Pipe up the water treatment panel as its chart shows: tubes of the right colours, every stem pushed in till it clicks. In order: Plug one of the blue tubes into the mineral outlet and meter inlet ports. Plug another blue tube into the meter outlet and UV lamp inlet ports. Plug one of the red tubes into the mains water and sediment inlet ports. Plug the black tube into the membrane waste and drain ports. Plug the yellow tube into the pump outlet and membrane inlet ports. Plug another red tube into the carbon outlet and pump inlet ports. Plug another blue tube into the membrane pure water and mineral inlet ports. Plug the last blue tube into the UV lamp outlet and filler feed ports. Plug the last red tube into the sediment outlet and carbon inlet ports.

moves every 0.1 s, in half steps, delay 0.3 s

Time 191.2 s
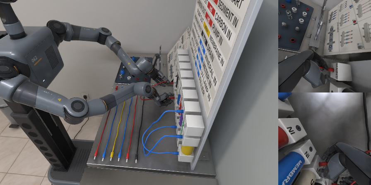C542 R542678434590514542485599500030t517524624i526570625m506570625r485570621e430630369 L541675470579549464507434426023t516474623i525437623m506431624r485430621e438617523

R456496451502492504500 L465458536501502506500i500504500m500504501r500504501
R459496451501490502500 L467460531500502509500i500505500m500504501r500504500
R459496465499492503500 L466468525500502509500r500503500
R442500483499494503500 L447482519501502506500m500501500r500501500
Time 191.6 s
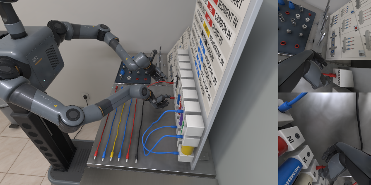C542 R535677429588515545483599500030t517524624i526570625m506570625r485570621e427632359 L536670477578551464509434425033t517476623i526426625m506427624r485427621e435614529

R420500499501494502500 L422494516501500506500
R400498507e448526453 L400496511
R387496509e442530458 L386498510
R386496510e440530463 L381500510
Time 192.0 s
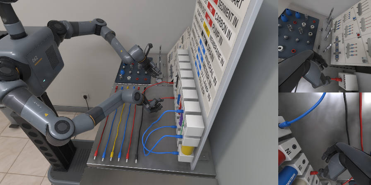C542 R523677423585517550482598499030t517524624i526570625m506570625r485570621e422632346 L526665482575555464512435425029t517476624i526430625m506430625r485430621e429607538

R390494510e444526470 L387500509499498503500
R397482506502508508500e453518475 L403496501493488508500
R406462502505516518500e467506481 L421490491487476514500
R420436494508524528500e489496488 L442484483479464520500
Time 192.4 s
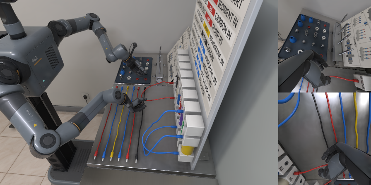C542 R499677425584517551481598498030t517524624i526570625m506570625r485570621e409638336 L501664484574556464512435425029t517476624i526430625m506430625r485430621e417602548

R439418487511530535500 L461480477475458522500
R460436489508524528500 L478484480482468518500
R482466496504514516500 L490492489490482512500
R496486500 L498496496496492505500
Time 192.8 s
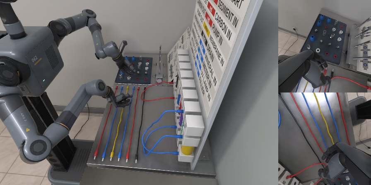C542 R479666424587528540467594506030t517524624i526570625m506570625r485570621e402639331 L485661483575560472534429438029t517476624i526430625m506430625r485430621e412597552

hold
hold
hold
Rt500499500i500501500m500499500
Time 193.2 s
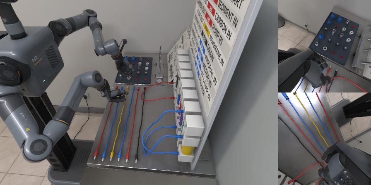C542 R475660422587536533458590512030t517524624i526570625m506570625r485570621e404638331 L483660481573564477546428448029t517476624i526430625m506430625r485430621e414596551

Rt500491502i501510502m500492496r500495498
Rt499479502i502523502m500481479r501482487
Rt500472499i503529499m500476461r502472467
Rt500474496i502523496m500485461r501479458
Rm500495478r500490466
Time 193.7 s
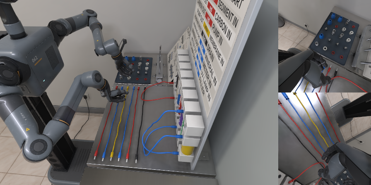C542 R475660422587536533458590512033t517521624i526573626m506567623r485568620e404638331 L483660481573564477546428448029t517476624i526430625m506430625r485430621e414596550

Rt500491498m500498492r500500483
Rm500500495r500499493
Rr500500495
hold
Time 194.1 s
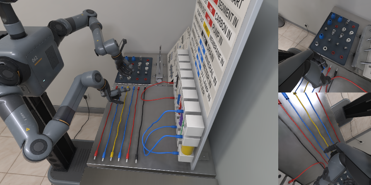C542 R475660422587536533458590512067t517490623i529603624m506544580r487540576e404638331 L483660481573564477546428448029t517476624i526430625m506430625r485430621e414596550

Rt500505502i499491502
R500500500501502502500t500510502i498485502
R499498498504508503500t500513502i499485498
R497494495513520502500t500511499i499489493 L499500498498498501500
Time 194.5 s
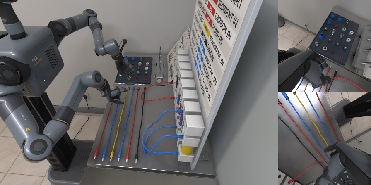C542 R475660422587536533458590512071t517487622i529605623m506544575r487540567e404638331 L483660481573564477546428448029t517476624i526430625m506430625r485430621e414596550

R495492491521532505500t500510494i499490487 L496500497498496501500
R494488488529542508500t500510488i499489487 L495498496497494504500
R494486485533550508500t500512486i499490492e465540520 L493498495496492505500
R494486485534554509500t500511490i499490497 L491498491494488505500
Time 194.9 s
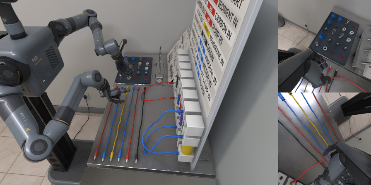C542 R475659422589536528458588520048t517501624i527586622m506544575r487540567e403639332 L483660481573564477547428448029t517476624i526430625m506430625r485430621e414596550

R494486485534554509500t500511495i499490499 L487500489491484509500
R496484484534554509500t500509498i499494499 L486498487489480510500
R496484484534554509500t500507499i500499499 L486498487488478511500
R496484484534552509500t501503499i500496498m500500498r500500499e474536541 L485498485488478511500
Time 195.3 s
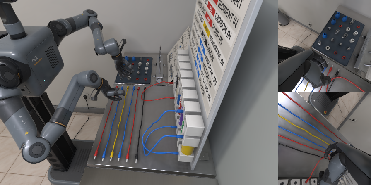C542 R474656418592538504466577554026t517516610i526573610m506544575r487540567e397647336 L481659480573566480552428454029t517476624i526430625m506430625r485430621e415597550

R496484484534552509500t500498500i500498500m500499500r500500501 L485498483489478513500
R496484484534554509500t500501500i500498501m500500501r500500501 L483496484487478514500
R499484485533554508500t500503500m500500501 L484498486486476512500
R502486486533554508500t500504500 L484500486486476512500
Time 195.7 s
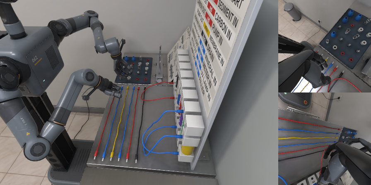C542 R473653413585548479489557582014t517525607i526566608m506544574r487540566e391654343 L478659477570570485564429470029t517476624i526430625m506430625r485430621e416598549

R503492489534554509500t501506498i500494497m500500498r500500498 L485498485489478513500
R510498493534554509500t500499500i500501500m500500499r500500499 L485498485489478513500
R514506497534552509500t500500501i500502501m500500501 L485498485486478512500
R519510501536552508500m500500501r500500501e504508538 L484498486486476512500
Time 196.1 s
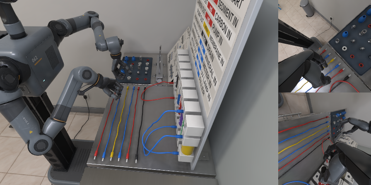C542 R472650409569561461522534592011t517527608i526564609m506544575r487540567e388660353 L474659474565575489574434490029t517476624i526430625m506430625r485430621e417598548

R520512503534554509500e518496509 L484498486489476513500
R521512501533554508500e523492501 L485498485489478513500
R521514498534554509500e520494503 L487498484486478512500
R520514499536552508500e521492501 L485498485486478512500
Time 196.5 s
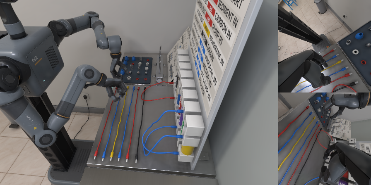C542 R474652408546577457556512582010t518528608i526565609m506544575r487540566e387663364 L471659471559580493580441510029t517476624i526430625m506430625r485430621e417599548

R521514501536552508500e524488490 L484498486486478512500
R520516499534554509500e522490495 L485498488488478511500
R523520497533552508500e516494501 L486498487488478511500
R529538491531546507500e505496497 L487498489489482510500
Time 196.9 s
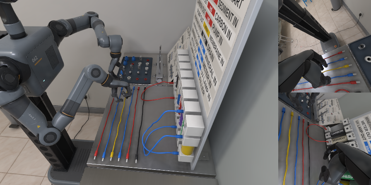C542 R478655409523591464585499553010t518528608i526565609m506544575r487540567e392661364 L467659467552585494582451529029t517476624i526430625m506430625r485430621e417599549

R538558487528540506500e500498491 L488500490491484509500
R546580480523534506500e493502495 L491500491493488508500
R552592478518528504500e491506505 L495498494496492505500
R546586480514522502500e494504505 L498498496496494502500
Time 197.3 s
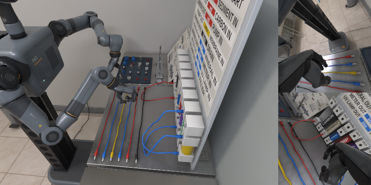C542 R483661408507598483599496517010t518528608i526565609m506544575r487540567e396660363 L464658465546589494580462546029t517476624i526430625m506430625r485430621e415599549

R535568484512516501500e500498496 L497500499
R518538491507508501500e503498492
R507514496
hold
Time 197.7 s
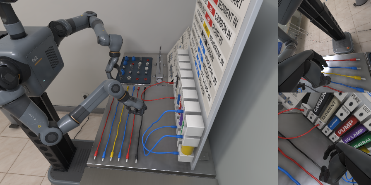C542 R493680404500600497600500493010t518528608i526565609m506544575r487540567e395660364 L462658463543590494578467554029t517476624i526430625m506430625r485430621e414598550

R500500500
hold
hold
hold
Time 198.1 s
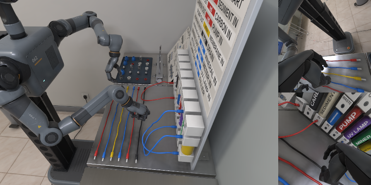C542 R496685403500600500599500490010t518528608i526565609m506544575r487540567e396660363 L462658463543590494578467554029t517476624i526430625m506430625r485430621e414598550

R502504504
R503510510
R508524520500498500500
R514538531500496500500e513494502
R511538526e515490490
R505534513e508494489
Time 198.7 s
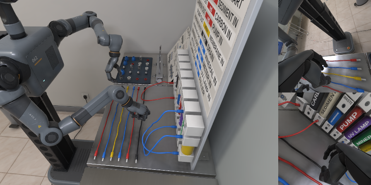C542 R496686404500600500599500490010t518528608i526565609m506544575r487540567e396660363 L462658463543590494578467554029t517476624i526430625m506430625r485430621e414598550

R501530506
R501524502
R499516498
R500508500 L500500500
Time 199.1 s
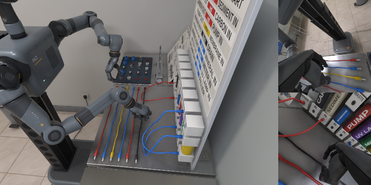C542 R498694409499600500600501492010t518528608i526565609m506544575r487540567e399658363 L462658464543590494578467554029t517476624i526430625m506430625r485430621e414598550

hold
hold
hold
Rt500506500i500495500
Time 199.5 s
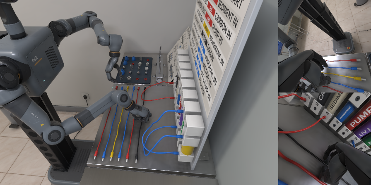C542 R499698410500600500600500492010t518528608i526565609m506544575r487540567e398659363 L462658463543590494578467554029t517476624i526430625m506430625r485430621e414598550

hold
Ri500495500
Ri500495500
Ri500495500
Rt500502500i500495500
Rt500503500i500495500
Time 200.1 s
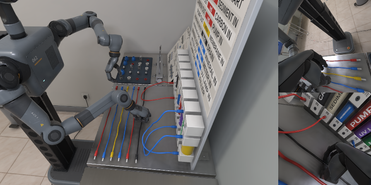C542 R499698410500600500600500492002t518534608i525560609m506544575r487540567e398659363 L462658463543590494578467554029t517476624i526430625m506430625r485430621e414599550

R500502500t500504500i500495500
Ri500495499
Rt500505500i500495499
Rt500503498i500496498
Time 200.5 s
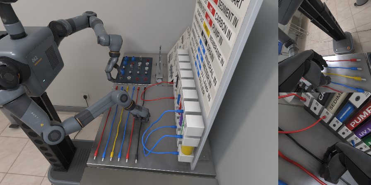C542 R499698410500600500600500492000t518535608i525554609m506544575r487540567e398659363 L462658463543590494578467554029t517476624i526430625m506430625r485430621e414599550

Rt501508496i500492495m500500497r500500497
Rt501513493i499487491
Rt502514493m500500497r500500497
Rm500500497r500500497
R499506498m500500497r500500497
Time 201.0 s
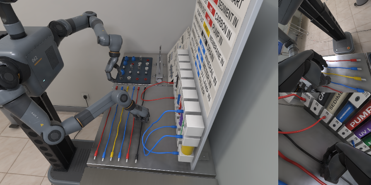C542 R499697410500600500600500492000t518536608i524552610m506544574r487540566e398659363 L462658463543590494578467554029t517476624i526430625m506430625r485430621e414599550

Rm500500497r500500497
Rm500500497r500500497
R500506500m500500497
Rm500500497r500501497
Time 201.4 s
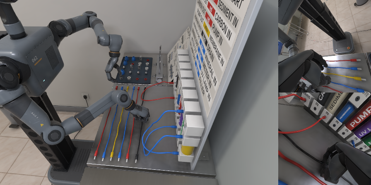C542 R498698410500600500600500492000t518536608i524552609m506544570r487540562e398659363 L462658463543590494578467554029t517476624i526430625m506430625r485430621e414599550

R500506500500498500500m500500497
hold
R499500498m500501498r500501499
R499492498
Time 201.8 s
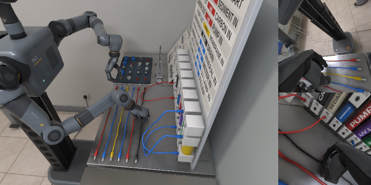C542 R498698410500600500600500492000t518536608i524552609m506544566r487541558e398659363 L462658463543590494578467554029t517476624i526430625m506430625r485430621e414599550

R500474500499502498500r500501499
R499448503500502496500
R497426504499502494500
R497408506497504490500
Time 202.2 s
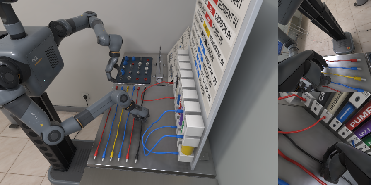C542 R498697409500600500600500492000t518536608i524552610m506545563r487542557e398659363 L462658463543590494578467554029t517476624i526430625m506430625r485430621e414599550

R496398509498506488500
R494392510498508488500e521488505
R496390509497508486500e526486507
R495392507497508486500e530484509
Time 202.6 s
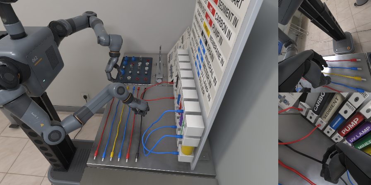C542 R498682410505600499599495490000t518536608i524552610m506545563r486543556e399658363 L462658463543590494578467554029t517476624i526430625m506430625r485430621e414599550

R494392510499508485500e538478503
R492392511497508486500e546466494
R487394514496506484500e545466499
R477400521496506479500e534474509
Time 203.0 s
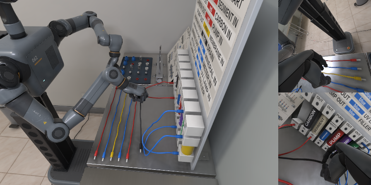C542 R497658412516599497597484484000t518536608i524552610m506545563r486543556e405655365 L462658463543590494578467554029t517476624i526430625m506430625r485430621e414598550

R462412531493506474500e525484514 Le500508500
R448426538493508470500
R435448543493508470500
R422474545491506471500
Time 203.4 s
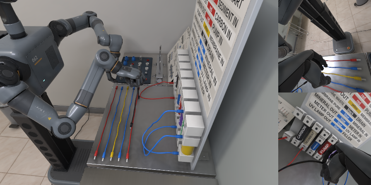C542 R495635415529595494593470480000t518536608i524552610m506545563r486543556e413649365 L462658463543590494578467554029t517476624i526430625m506430625r485430621e414598550

R424496540492506477500
R437512531495504487500
R454522520499504494500
R468528512
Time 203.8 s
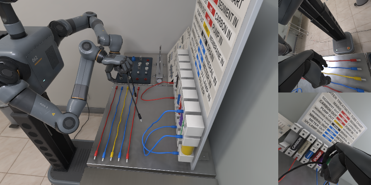C542 R481622424550586486583448478000t518536608i524552610m506545563r486543556e415648368 L462658463543590494578467554029t517476624i526430625m506430625r485430621e414599550

R478532505
R487538498499502503500 L500502496
R494540489498504501500 L499508489
R497536481500504500500e468518483 L498514483
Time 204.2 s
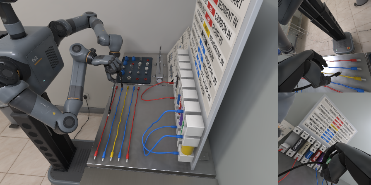C542 R470626429556582484578442476000t518537608i524552610m506545563r486543556e412651370 L462658463543590494578467554029t517476624i526430625m506430625r485430621e414599550

R499532471e455524483 L497520477
R496526462500504500500e448528482 L497522472
R495522455500506500500e446526483 L496522471
R495520455500504500500e443522482 L496522471499500503500
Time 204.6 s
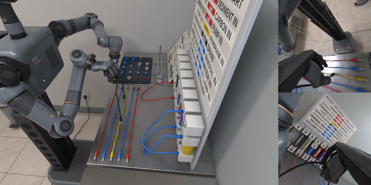C542 R469634427555582482578442475000t518537608i524552610m506545563r486543556e406654366 L462660461543590494578467554029t517476624i526430625m506430625r485430621e415601549

R496518457500504500500e450516478 L497522472
R496516462500504500500 L499520476
R497512472 L497514481
R498506488 L497508490
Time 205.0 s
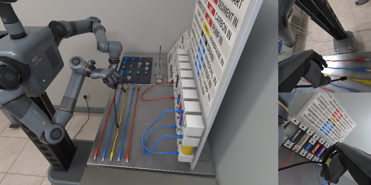C542 R468639418554582481577443472000t518537608i524552610m506545563r486543556e394660362 L461665455542591494578468554029t517476624i526430625m506430625r485430621e419607546

R500502496 L501502497
L500500500
hold
hold
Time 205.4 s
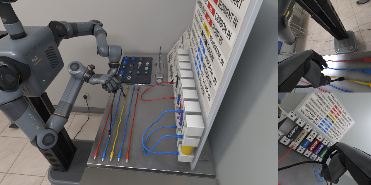C542 R467642412554582480577443471000t518537608i524552610m506545563r486543556e389661358 L461668451541591494578468554029t517476624i526430625m506430625r485430621e422611543

hold
hold
R498500501
hold
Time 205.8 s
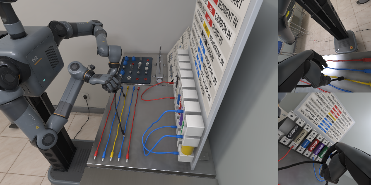C542 R467642412554582480577443471000t518537608i524552610m506545563r486543556e389661358 L461668451541591493578468554029t517476624i526430625m506430625r485430621e422611543

hold
hold
hold
hold
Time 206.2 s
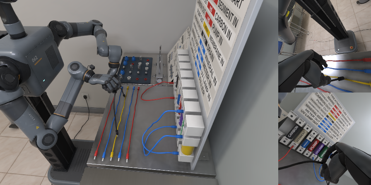C542 R467642412554582480577443471000t518537608i524552610m506545563r486543556e389661358 L461668451541591493578468554029t517476624i526430625m506430625r485430621e422611543

L504508503
L507518505499500498500
L517540511
L525560518496500497500
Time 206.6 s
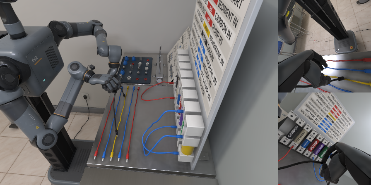C542 R467642412554582480577443471000t518537608i524552610m506545563r486543556e389661358 L461668451541591493578468554029t517476624i526430625m506430625r485430621e422611543

L527564517
L524556512
L520544503
L517532498499500498500
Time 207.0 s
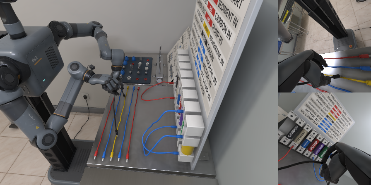C542 R467642412554582480577443471000t518537608i524552610m506545563r486543556e389661358 L464677453542590492578468554029t517476624i526430625m506430625r485430621e420614543

L510520497
L504510500
L501504502
hold
